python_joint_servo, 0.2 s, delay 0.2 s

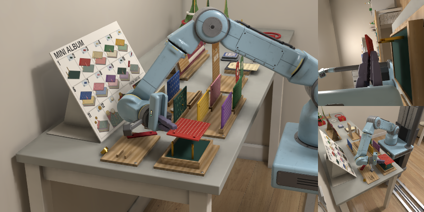R joints -18 56 9 87 14 128 76, 440 345 83, -81 58 -3, 7 5 -100, 3. Torso joints 418. Camera 22 1585 683, 32 -87 -38, -94 -34 -2
arm.servo_j([-0.315, 0.974, 0.157, 1.513, 0.242, 2.231, 1.318])
arm.gripper.move(0.003)
torso.move(0.418)

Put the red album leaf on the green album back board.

arm.servo_j([-0.317, 1.008, 0.152, 1.493, 0.245, 2.221, 1.311])
arm.gripper.move(0.000)
